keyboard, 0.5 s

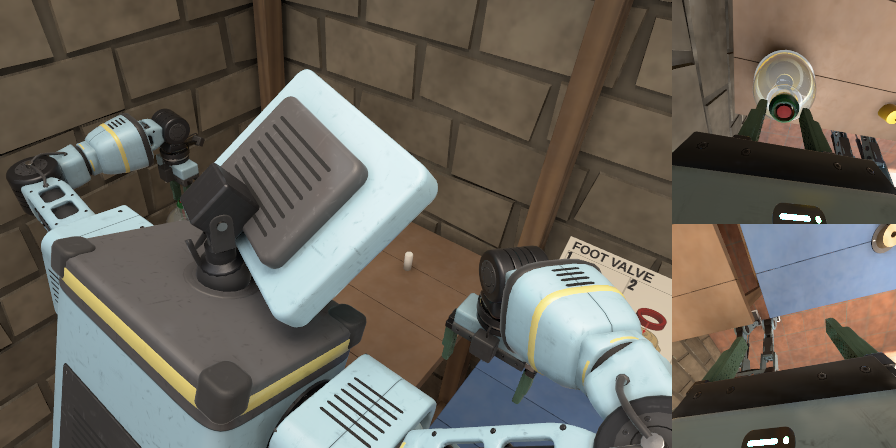R 239 662 477, 0 100 0, 76 0 -65, 110. L -382 780 1084, -1 100 -1, 75 0 -66, 46. Base. Camera 969, 1 62 79, 100 -2 0

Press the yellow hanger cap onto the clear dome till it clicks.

L> d41 r24 s43
